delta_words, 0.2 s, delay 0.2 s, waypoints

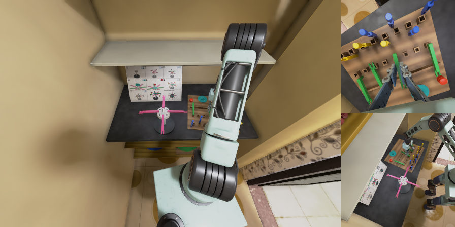R 301 680 548, 0 100 0, -97 0 23, 11. Camera 753, 0 80 60, 100 0 0

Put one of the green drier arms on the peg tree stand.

R left 10 up 37 tipaway 0 close 4
